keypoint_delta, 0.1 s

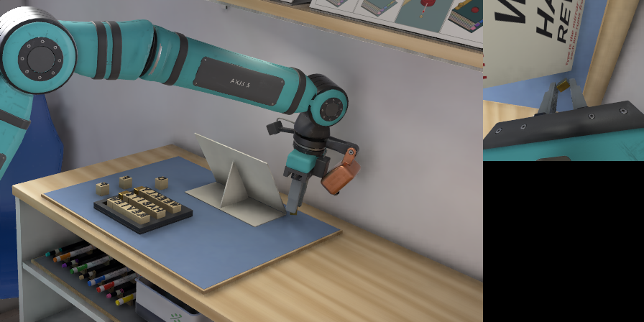R 153 660 1478, -13 99 5, 38 0 92, 24. Camera 1490, 3 36 93, 100 -7 0

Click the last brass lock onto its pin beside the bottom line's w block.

R493478488509499525493499479
